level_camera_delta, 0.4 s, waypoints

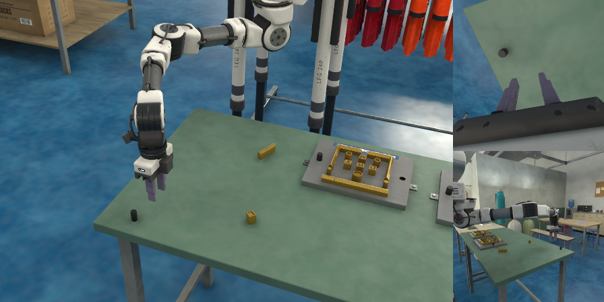R -172 845 1026, 1 100 0, 40 -1 92, 37. Base. Camera 927, 1 57 82, 100 -1 0

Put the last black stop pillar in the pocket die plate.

R440521480499500501500 B500500500
